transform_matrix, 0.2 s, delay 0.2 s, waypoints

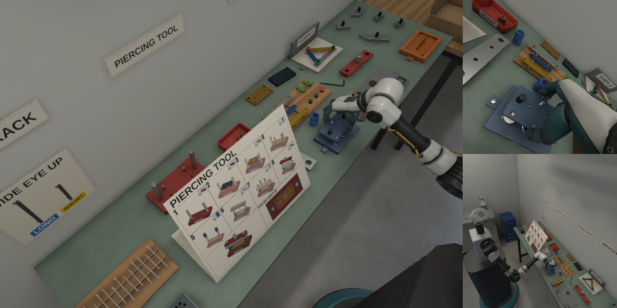R 528 -421 49, -4 1 -100, 99 -11 -4, 62, tips 15 8 125, 24 85 125, 6 85 126, -10 43 55, -22 42 51. Base. Camera 384 379 917, 35 -46 -82, -81 -58 -2
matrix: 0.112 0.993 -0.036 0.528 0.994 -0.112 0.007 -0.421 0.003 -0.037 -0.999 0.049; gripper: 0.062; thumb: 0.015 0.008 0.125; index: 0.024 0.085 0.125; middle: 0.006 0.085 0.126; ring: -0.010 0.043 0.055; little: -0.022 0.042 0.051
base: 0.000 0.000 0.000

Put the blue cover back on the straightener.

matrix: 0.113 0.993 -0.040 0.528 0.994 -0.113 0.012 -0.421 0.008 -0.041 -0.999 0.049; gripper: 0.063; thumb: 0.015 0.006 0.124; index: 0.024 0.087 0.125; middle: 0.006 0.087 0.126; ring: -0.011 0.044 0.055; little: -0.021 0.041 0.051
